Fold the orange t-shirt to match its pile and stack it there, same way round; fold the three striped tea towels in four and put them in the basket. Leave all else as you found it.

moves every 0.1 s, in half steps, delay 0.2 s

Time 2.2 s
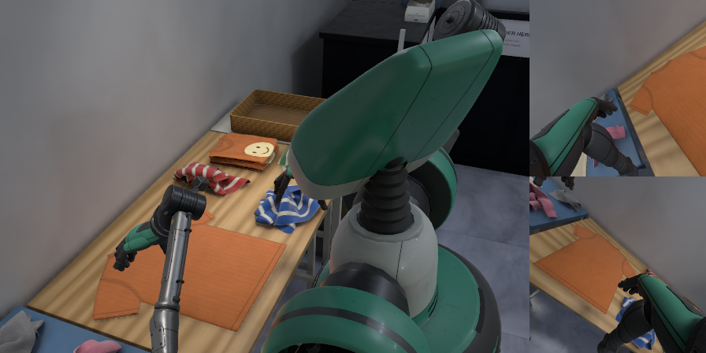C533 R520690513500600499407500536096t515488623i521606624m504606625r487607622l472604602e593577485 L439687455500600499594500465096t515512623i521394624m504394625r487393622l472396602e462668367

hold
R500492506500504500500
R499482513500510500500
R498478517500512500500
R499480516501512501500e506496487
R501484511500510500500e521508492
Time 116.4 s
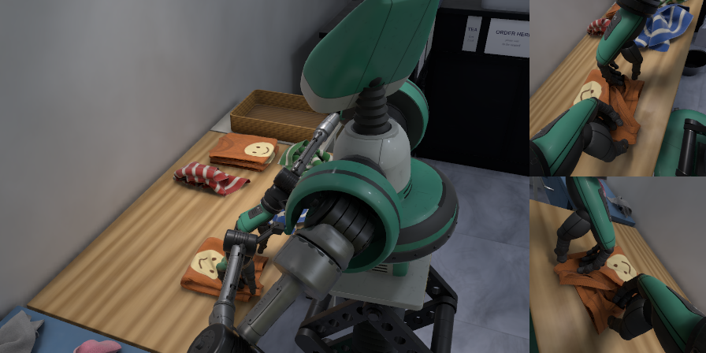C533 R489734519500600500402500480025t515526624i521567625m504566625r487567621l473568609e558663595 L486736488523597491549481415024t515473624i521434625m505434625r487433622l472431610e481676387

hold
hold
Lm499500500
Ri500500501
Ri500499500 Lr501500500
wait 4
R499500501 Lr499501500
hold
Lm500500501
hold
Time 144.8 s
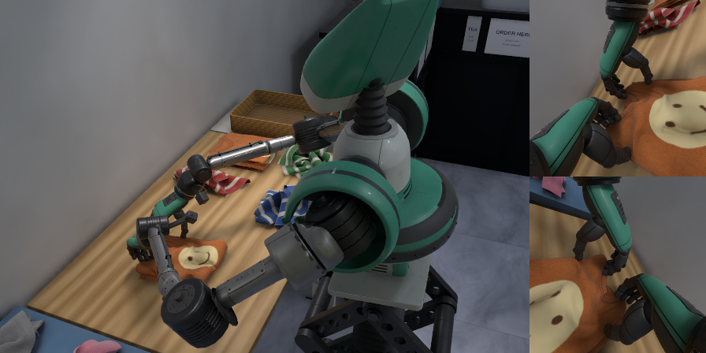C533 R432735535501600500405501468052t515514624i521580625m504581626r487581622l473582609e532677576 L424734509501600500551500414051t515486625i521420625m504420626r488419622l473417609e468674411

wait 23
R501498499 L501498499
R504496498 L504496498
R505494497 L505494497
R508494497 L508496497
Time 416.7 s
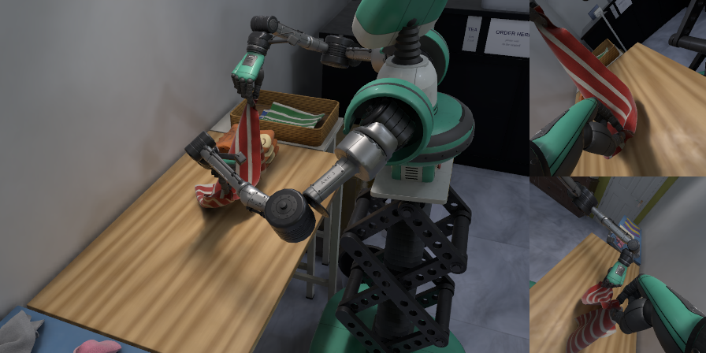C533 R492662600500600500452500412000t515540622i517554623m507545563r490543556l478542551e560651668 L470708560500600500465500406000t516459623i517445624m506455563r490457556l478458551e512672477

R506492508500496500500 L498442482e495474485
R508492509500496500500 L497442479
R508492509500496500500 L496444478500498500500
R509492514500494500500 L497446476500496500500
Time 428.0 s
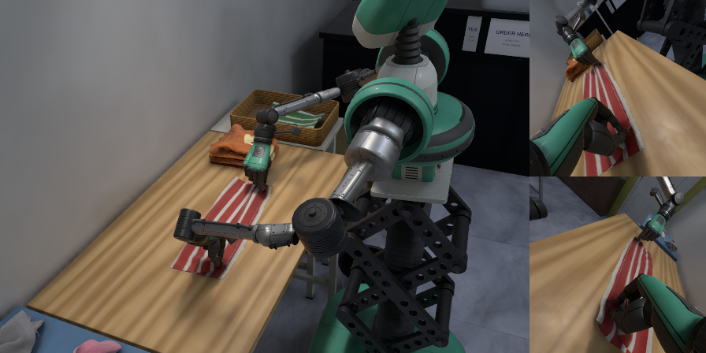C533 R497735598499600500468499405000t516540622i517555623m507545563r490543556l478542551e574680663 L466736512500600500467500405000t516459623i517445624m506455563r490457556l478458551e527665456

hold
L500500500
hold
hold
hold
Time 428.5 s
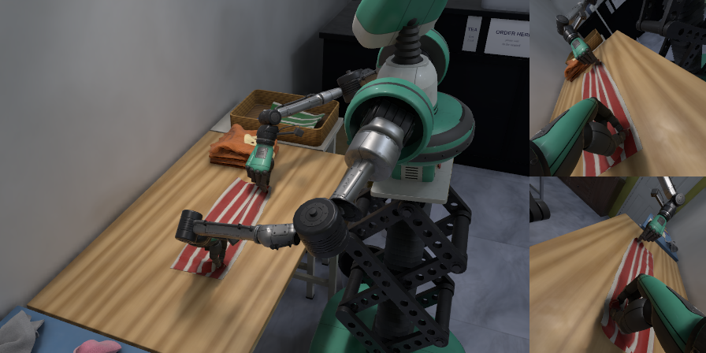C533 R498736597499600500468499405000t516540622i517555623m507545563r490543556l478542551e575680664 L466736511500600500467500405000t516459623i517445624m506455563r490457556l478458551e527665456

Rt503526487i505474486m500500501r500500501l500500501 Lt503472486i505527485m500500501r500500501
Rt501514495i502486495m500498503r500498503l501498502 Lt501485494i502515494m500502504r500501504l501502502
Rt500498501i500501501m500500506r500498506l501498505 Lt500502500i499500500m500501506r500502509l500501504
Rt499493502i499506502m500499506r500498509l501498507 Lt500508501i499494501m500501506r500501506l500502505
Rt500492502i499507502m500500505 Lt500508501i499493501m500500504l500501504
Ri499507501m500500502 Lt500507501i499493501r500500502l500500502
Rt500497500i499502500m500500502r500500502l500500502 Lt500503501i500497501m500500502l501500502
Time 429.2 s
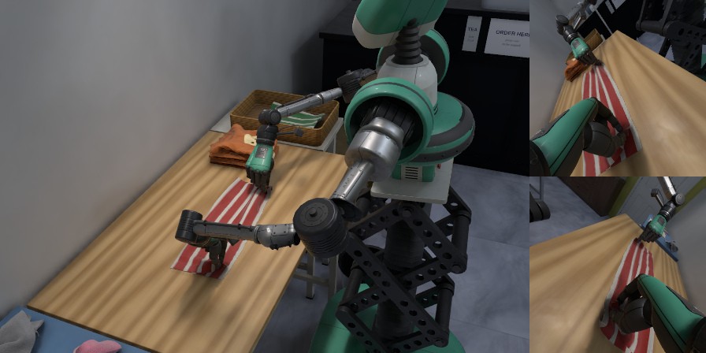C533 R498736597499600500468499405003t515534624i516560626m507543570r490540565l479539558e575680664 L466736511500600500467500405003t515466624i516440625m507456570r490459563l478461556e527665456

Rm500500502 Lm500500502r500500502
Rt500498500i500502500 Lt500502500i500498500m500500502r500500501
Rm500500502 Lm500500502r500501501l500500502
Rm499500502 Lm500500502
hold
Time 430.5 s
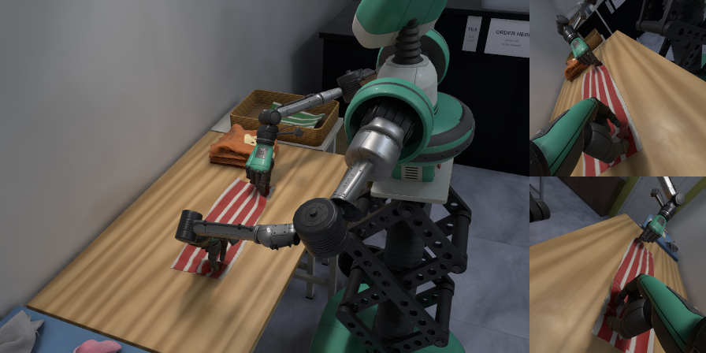C533 R498736597499600500468499405016t515525625i515569625m506544574r490540566l479539560e575680664 L466736511500600500467500405016t515475624i515432625m507456574r490460566l478461559e527665456

R500496500t500498500i500502500 L500496500t500502500i500498500
R500492500 L500494500
R500488500 L500488500
R500484500 L501484499
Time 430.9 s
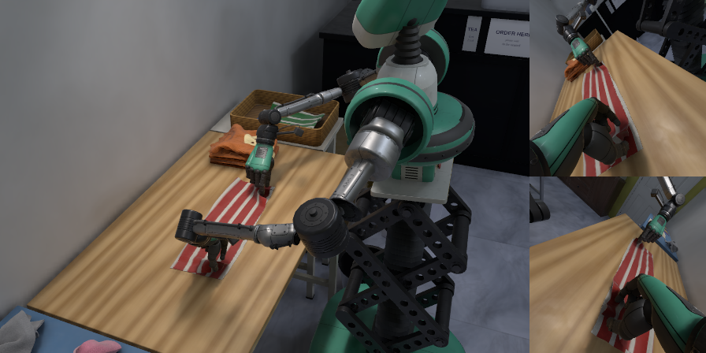C533 R498735597499600500468499405019t515523625i515571625m506544574r490540566l479539560e574680664 L466735511500600500467500405019t515477624i515429625m507456574r490460566l478461559e527664456

R500480500 L501478499
R500474500 L501472499
R500468497 L500462497
R497464495 L501454493
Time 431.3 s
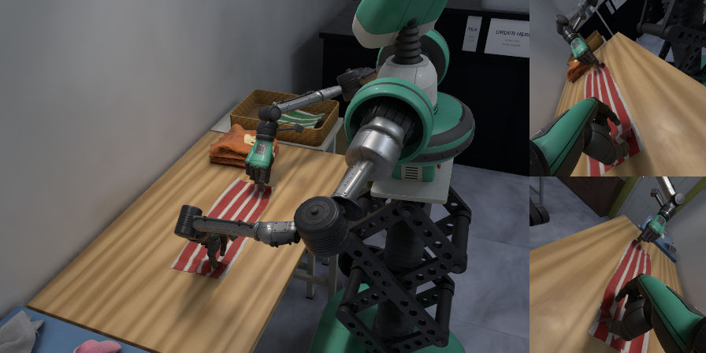C533 R498730597499600500468499405020t515523625i515571625m506544574r490540566l479539560e574678665 L466730511500600500467500405020t515477624i515429625m507456574r490460566l478461559e527662455

R490464491 L502446489
R485464487 L502440483
R479466481 L500436479
R475470474 L501436474
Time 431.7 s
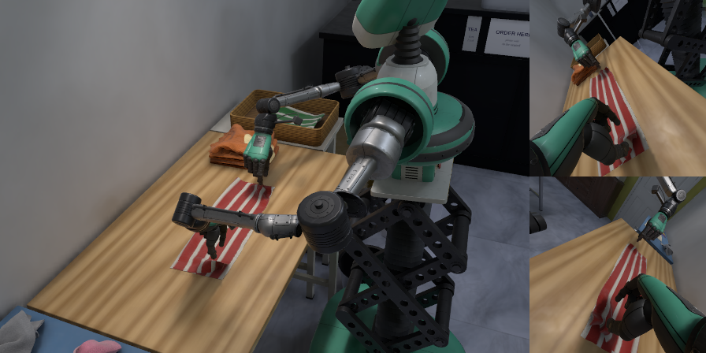C533 R496723595499600500468499405020t515523625i515571625m506544574r490540566l479539560e571676664 L467719509500600500467500405020t515477624i515429625m507456574r490460566l478461559e528656452

R473476470 L501438472
R472482472 L501442472
R475488474 L501448474
R479492478 L502460480
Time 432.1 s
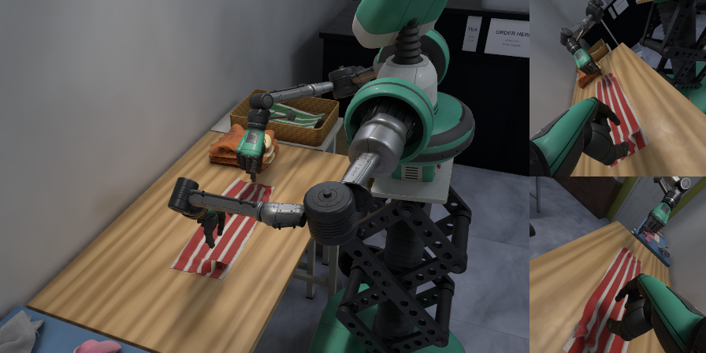C533 R490718590500600500468499405020t515523625i515571625m506544574r490540566l479539560e565675660 L467706503500600500467500405020t515477624i515429625m507456574r490460566l478461559e531648448

R485494487 L501474487
hold
R499500499 L501498499
hold
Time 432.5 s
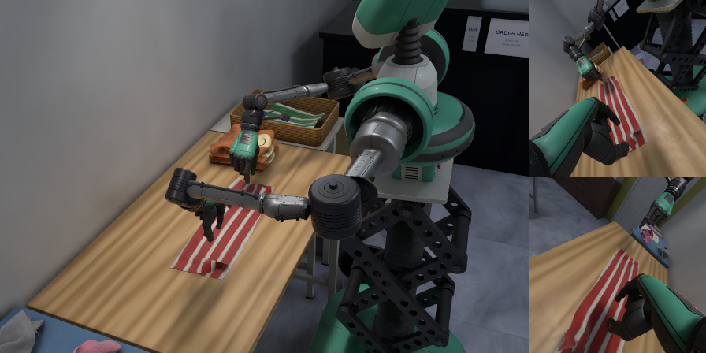C533 R487717586500600500468500405020t515523625i515571625m506544574r490540566l479539560e561675657 L467700500500600500467500405020t515477624i515429625m507456574r490460566l478461559e532645447

hold
Rt500499500i500502500m500500501
Rt500491501i500510502m500501511r500499505l500499501
Rt500479502i501519502m499509532r499501524l501497513
Rt500471499i504528499m498538547r496526550l499509538
Rt501474497i505523497m498560539r497558550l494542547
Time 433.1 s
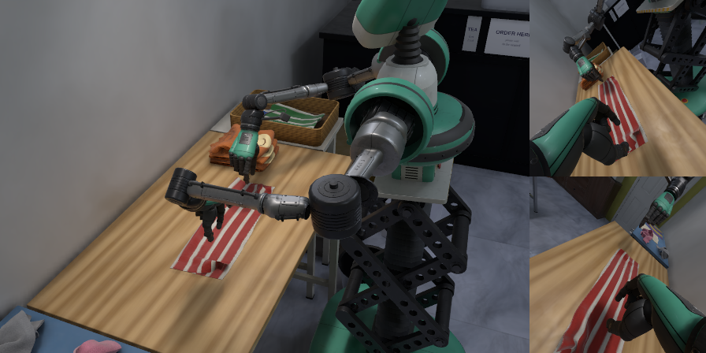C533 R487717586499600500468499405027t514518625i515578627m506543580r490539569l479539560e561675657 L467700500500600500467500405020t515477624i515429625m507456574r490460566l478461559e532645447

Ri505516497m499554520r498559531l491563531
Rm500530503r500544507l494553508
Rt500497499m500510499r501519498l499527495
Rr500509498l501511495
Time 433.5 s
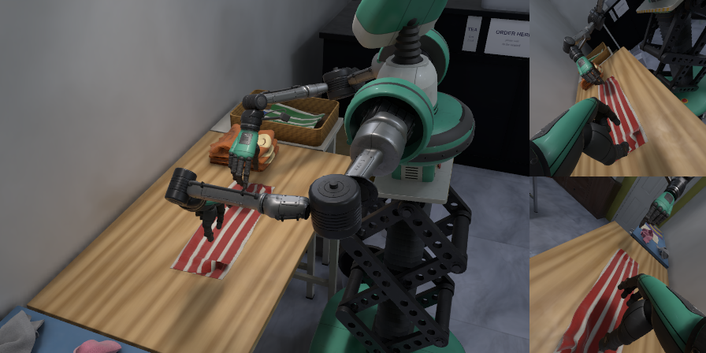C533 R487717586499600500468499405096t515490623i521605624m504601626r487593624l472585609e561675657 L467700500500600500467500405020t515477624i515429625m507456574r490460566l478461559e532645447

Rr500504499l500506497
R497500497t500510501i500491501m500495500r500496500l500495503
R494502489t500516501i500485501m500489500r500489500l500491504
R489504479t500517501i500485501m500488500r500488500
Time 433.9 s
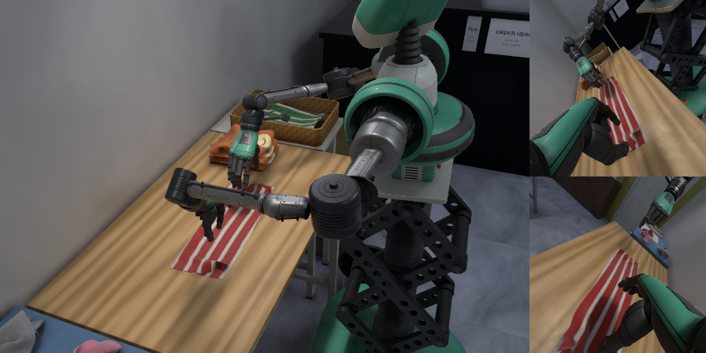C533 R487717586499600500468499405096t515488623i521606624m504606625r487606622l472603603e561675657 L467700500500600500467500405020t515477624i515429625m507456574r490460566l478461559e532645447

R481508470t500514500i500488500m500488500r500489500l500493503
R477510466501502499500t500514500i500487500m500488500r500488500l500491502
R475510462t500507500i500488500m500488500r500488500l500490502e471494469
R475510462t500506500i500495500m500488500r500488500l500494500
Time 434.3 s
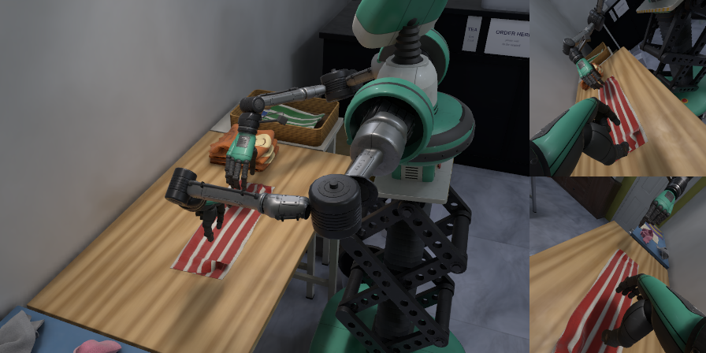C533 R484719581500600500468500405067t515507624i521588625m504592625r487592622l472592608e557675651 L467700500500600500467500405020t515477624i515429625m507456574r490460566l478461559e532645447

R477510463t500503500i500496500m500495500r500495500l500496500
R477510463m500495500r500495500l500496500
R477510463t500507500i500494500m500499500
R477510463t500500501i500499500m500498500r500498500l500499500
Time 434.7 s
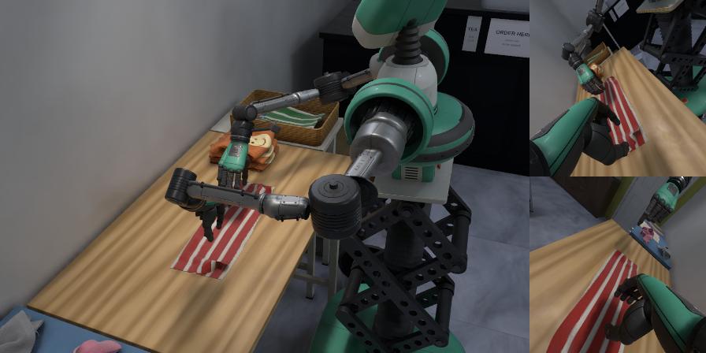C533 R479721573501600500467500406049t515515624i521579625m504580625r487580622l472583609e551674644 L467700500500600500467500405020t515477624i515429625m507456574r490460566l478461559e532645447

R477514466t500506500i500497500m500498500l500499500
R480520469501502501500t500498500i500502500m500499500
R484528473
R487534478
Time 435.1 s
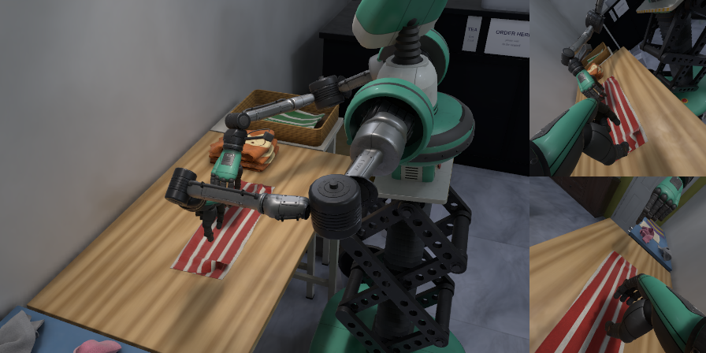C533 R473725565500600501467501406041t515520624i521575625m504577625r488578622l472580609e547674635 L467700500500600500467500405020t515477624i515429625m507456574r490460566l478461559e532645447

R489538482499500501500
R492536488
R495534493e498502485
R499530499e497496495
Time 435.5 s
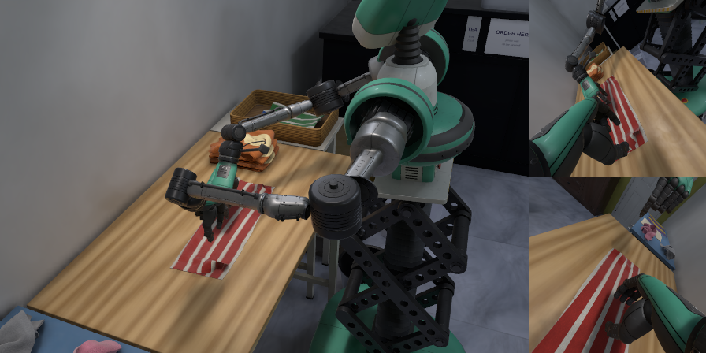C533 R471731561500600501466501406045t515517624i521577625m504577625r488578622l472580609e546676628 L467700500500600500467500405020t515477624i515429625m507456574r490460566l478461559e532645447

R500522500e497496497
R501514501e499498499
Re500498500
hold
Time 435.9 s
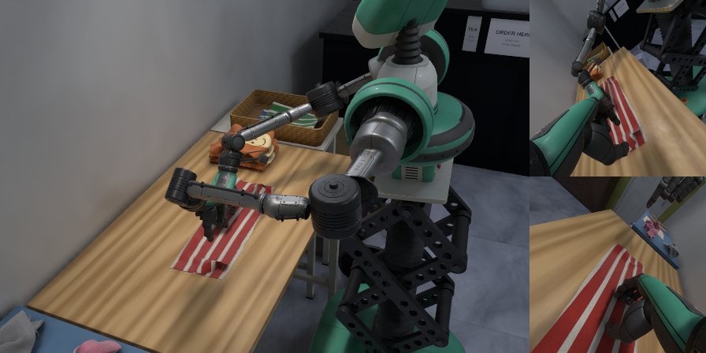C533 R470737560500600500466500406045t515517624i521577625m504577625r488578622l472580609e546675627 L467700500500600500467500405020t515477624i515429625m507456574r490460566l478461559e532645447

R500500500
hold
R500500500
R500502500
R500506500
R500506500
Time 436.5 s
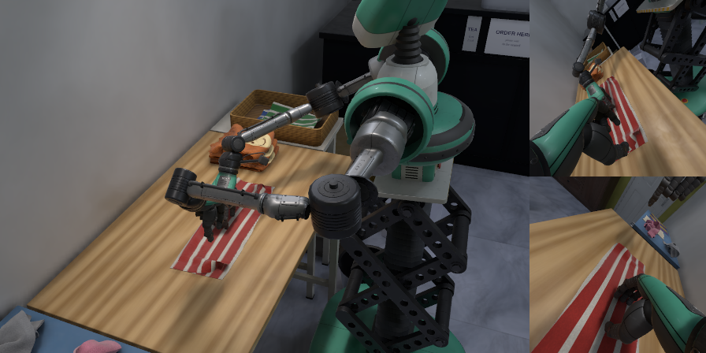C533 R470738560500600500466500406045t515517624i521577625m504577625r488578622l472580609e546675627 L467700500500600500467500405020t515477624i515429625m507456574r490460566l478461559e532645447

R501506501
R501506501
hold
Rm500501500
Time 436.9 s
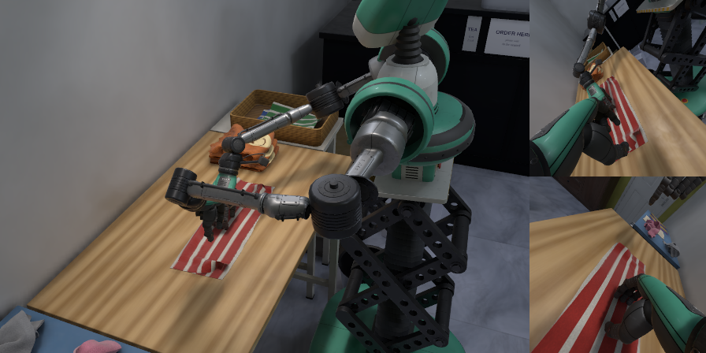C533 R470739560499600500466500406045t515516624i521577625m504577625r488578622l472580609e546675627 L467700500500600500467500405020t515477624i515429625m507456574r490460566l478461559e532645447

R501508501t500503500i500499500m500499500r500495500l500496500
Rt501513498i499494499m500497499r500493500l500494500
R501506501t501522496i499489498m500494499r500494500
Rt502524495i499487498m500493499l500496500
Rt502524493i500485497m500492499r500497500l500496500
R500506503t501511497i500491499m500494500r500495500l500494500
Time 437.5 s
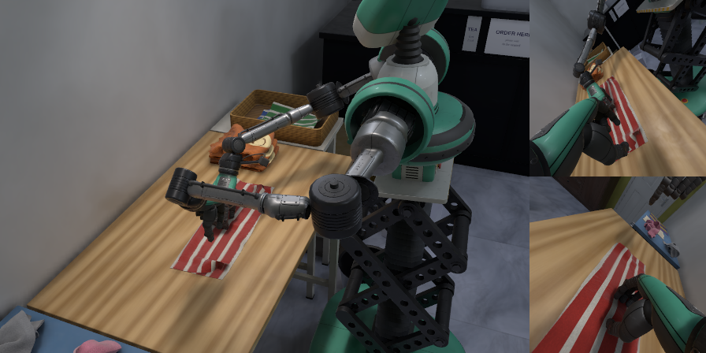C533 R470739560500600500466500406026t516530622i520570624m504573624r488572622l472574609e546675626 L467700500500600500467500405020t515477624i515429625m507456574r490460566l478461559e532645447

Rt500500501i500496500r500493500l501494500
Rt499492503i500500501m500498501r500493500l501494500
Rt499491504i500501501r500495500l500495500
R500506503t499492503m500499501r500496500l500496500
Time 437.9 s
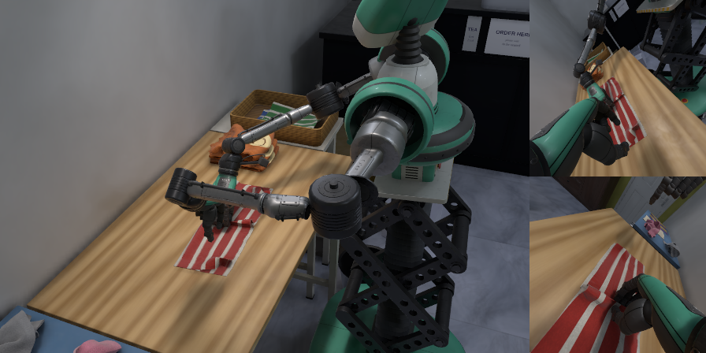C533 R470739560499600500466500406005t517543619i520561623m504566624r488566622l472568609e546675626 L467700500500600500467500405020t515477624i515429625m507456574r490460566l478461559e532645447

R500508503t499494502i500503501m500500501
Rt499495501m500500501r500498500l500498500
R502508504t499495501l500499500
Rt499493502i501505502m500503501r500504500l500504500
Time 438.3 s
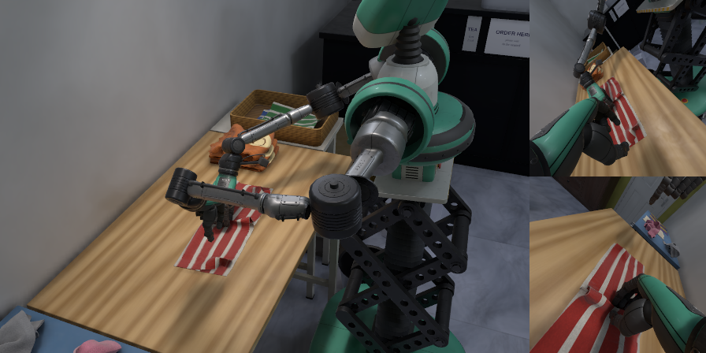C533 R470739560499600500466500406012t516535622i520561624m504564624r488561622l472563609e546675626 L467700500500600500467500405020t515477624i515429625m507456574r490460566l478461559e532645447

R502506504t500490502i501508502m500505501r500509500l500509500
Rt500489502i501509502m500506501r500509500l500509500
Rt500490501i500509501m500505501r500507500l500507500
R501508501t500491501i500508501m500504501
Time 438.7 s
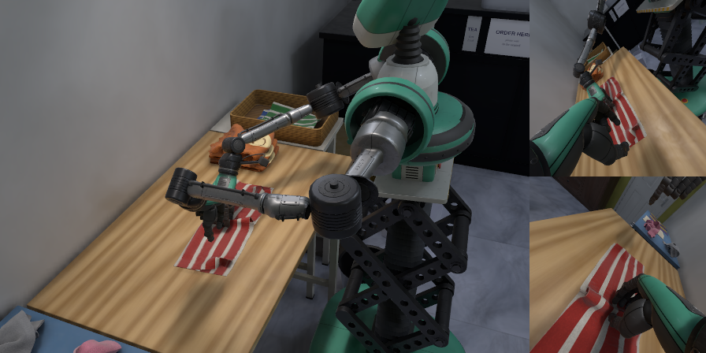C533 R470739560499600500466500406022t515529624i521565625m504568625r488568622l472570609e546675626 L467700500500600500467500405020t515477624i515429625m507456574r490460566l478461559e532645447

Rt500493501i500507501m500503501
Rt500494501i500506501m500503501
R501506501t500501500i500501500m500501500r500495500l500495500
Rt501511498i500496499m500497499r500494500l500494500
Rt502521495i500490498m500494499
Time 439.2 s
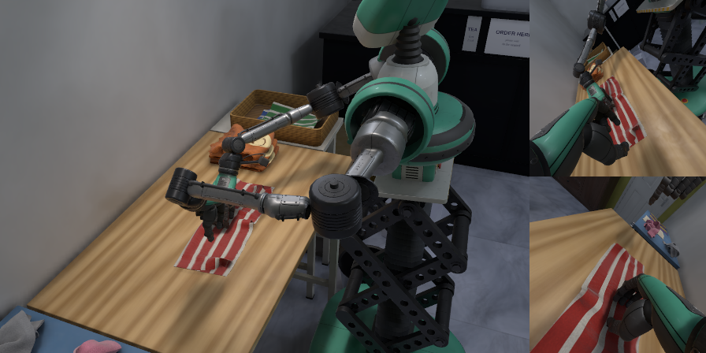C533 R470739560499600500466500406031t515524624i521569625m504570625r488570622l472572609e546675626 L467700500500600500467500405020t515477624i515429625m507456574r490460566l478461559e532645447

Rt503527491i500486496m500493498
Rt503527489i500485496m500492498r500498500l500498500
Rt501515494m500494499r500497500l500497500
R501504501t500507498i499493499m500497500r500496500l500496500
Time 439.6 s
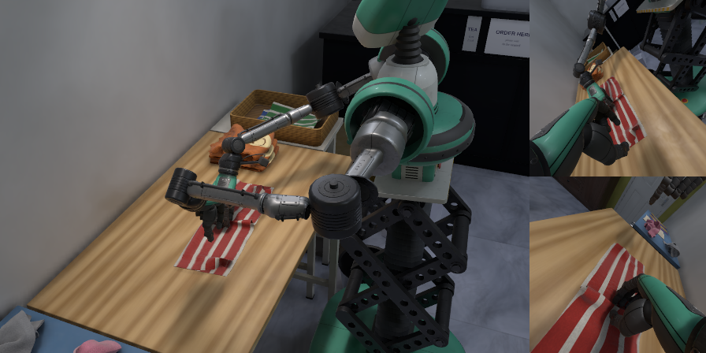C533 R470739560500600500466500406003t517544619i521560623m504564623r488565622l472567609e546675626 L467700500500600500467500405020t515477624i515429625m507456574r490460566l478461559e532645447

R501506501t500502500i499495499r500496500l501496500
Rt499498502i500497500m500498501r500496500l501496500
Rt499496502i500498500m500499501r500497500
Rt499496502i500499501
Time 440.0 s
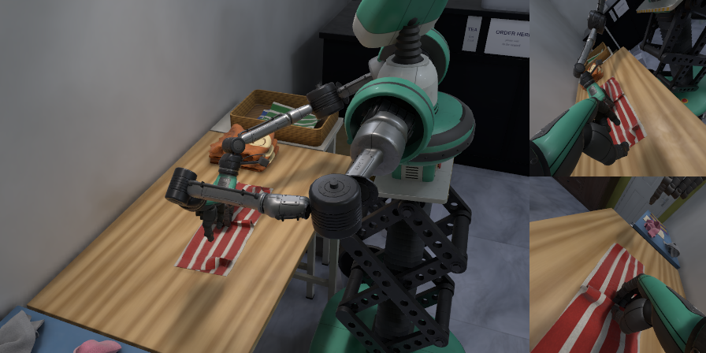C533 R470739560499600500466500406002t516543621i521559624m504561624r488560622l473562609e546675626 L467700500500600500467500405020t515477624i515429625m507456574r490460566l478461559e532645447

Rt499494502i500501501m500501501r500501500l500501500
Rt499493502i500504501m500502501
Rt500499501i500502501m500500501r500498500l500498500
R500506503t501508498i500497499m500498500
R500506503t502520492i500491497m500495498
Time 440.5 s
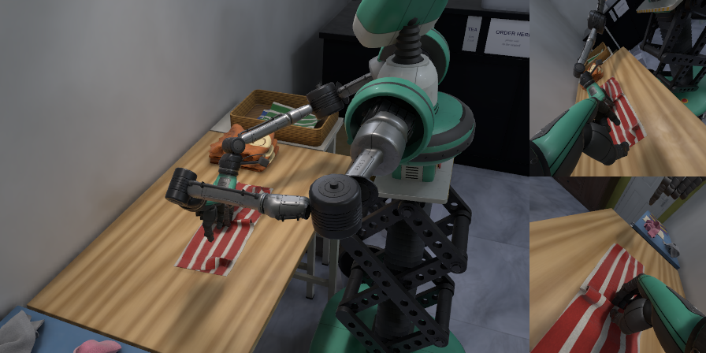C533 R470739560499600500466500406007t515538623i521559624m504561624r487560622l473562609e546675626 L467700500500600500467500405020t515477624i515429625m507456574r490460566l478461559e532645447

Rt503526487i500487495m501492497
Rt503522490i499488496m501494498
Rt503524487i499486494m500493497r500499500
Rt503526486i499485494m500493497l500499500
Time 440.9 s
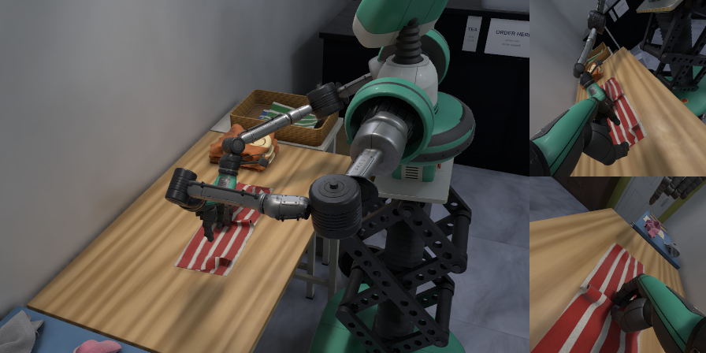C533 R470739560499600500466500406000t516543621i521558624m504559624r488557622l473559609e546675626 L467700500500600500467500405020t515477624i515429625m507456574r490460566l478461559e532645447

Ri500484494m500492497r500498500l500498500
R500508503t504526486
Ri499483494
Rt503527485m500491496r500498500l500499500
R503506503i498483493
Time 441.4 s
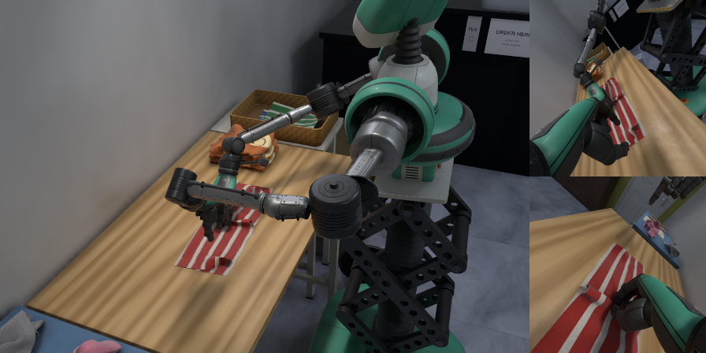C533 R470739560499600500466500406000t516543622i521558625m504558624r487555622l473557609e546675626 L467700500500600500467500405020t515477624i515429625m507456574r490460566l478461559e532645447

Rt503528485l500499500
hold
R501508501
hold
Ri499482493
hold
Rl500499500
hold
R501506501r500499499
R503500503m501491496
R503494503e495492512
R501488501e494486513
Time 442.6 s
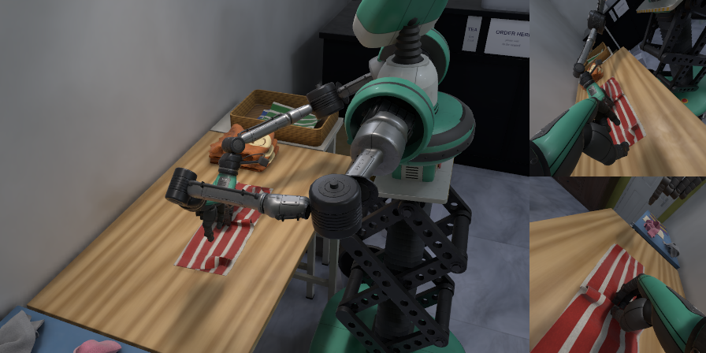C533 R471738560500600500466500406000t516543622i521558625m503557624r487554621l472555609e546675627 L467700500500600500467500405020t515477624i515429625m507456574r490460566l478461559e532645447

R500480500t504529484r500499500e493484510
R500476500e495488509
R500472500
R500470500i498481492
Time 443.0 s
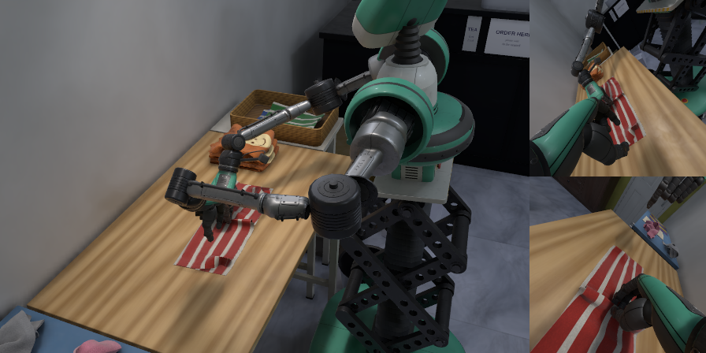C533 R471734560500600501466500406000t516544622i522558625m504557624r487553622l472555609e545672629 L467700500500600500467500405020t515477624i515429625m507456574r490460566l478461559e532645447

R500466500
R500464500
R500464500
R500468500m501491497
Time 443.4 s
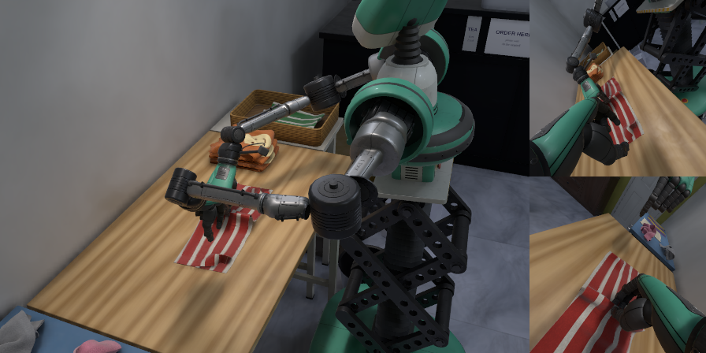C533 R470727560500600500466500406000t515544622i519559625m504557624r487553621l472555609e544670631 L467700500500600500467500405020t515477624i515429625m507456574r490460566l478461559e532645447

R500476500
R500486500
Rl500499500
Ri501480492r500499500
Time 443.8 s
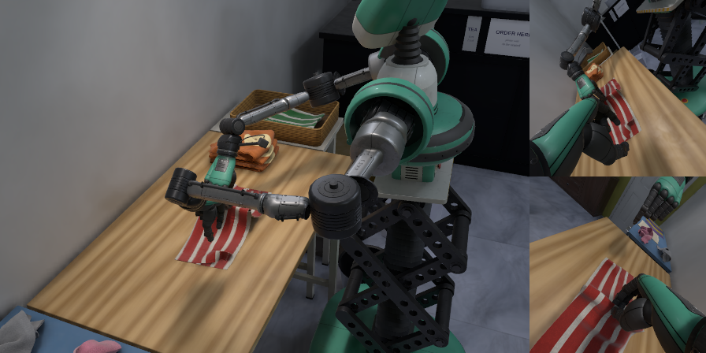C533 R470723560500600501466500406000t515544622i519558625m504557625r487553621l472555609e544669633 L467700500500600500467500405020t515477624i515429625m507456574r490460566l478461559e532645447

hold
Rt504529484
Rm500491496
Rt503530484
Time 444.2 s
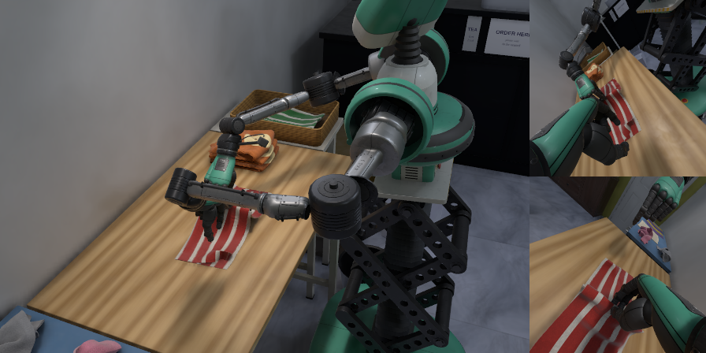C533 R470723560500600500466500406000t517543622i522558625m504557625r487552622l472554609e544669633 L467700500500600500467500405020t515477624i515429625m507456574r490460566l478461559e532645447

hold
R500492500m501490496
R500480500i498480491r500499500l500499500
R500466500
R500456500t503530483m501490495
R501450499
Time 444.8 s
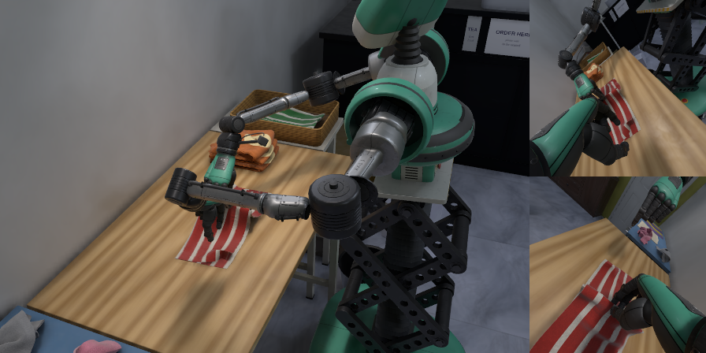C533 R470720560500600500466500406000t517544623i523558626m504557625r487552622l472554609e543667633 L467700500500600500467500405020t515477624i515429625m507456574r490460566l478461559e532645447

R501450499e493474510
R500450500
R499450501
R500450500
